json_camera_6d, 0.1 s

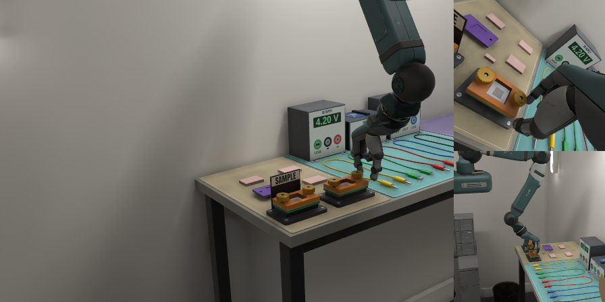R 308 45 1080, 7 95 29, -38 -24 90, 17, tips 15 26 124, 15 72 126, 7 43 74. Camera 430, -8 -95 -29
{"arm": {"position": [0.308, 0.045, 1.080], "rotation": [-0.924, 0.175, -0.341, -0.375, -0.241, 0.895], "gripper": 0.017, "thumb": [0.015, 0.026, 0.124], "index": [0.015, 0.072, 0.126], "middle": [0.007, 0.043, 0.074]}}

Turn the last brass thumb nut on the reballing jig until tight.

{"arm": {"position": [0.298, 0.037, 1.111], "rotation": [-0.927, 0.172, -0.332, -0.367, -0.242, 0.898], "gripper": 0.014, "thumb": [0.015, 0.026, 0.125], "index": [0.015, 0.066, 0.125], "middle": [0.007, 0.043, 0.074]}}
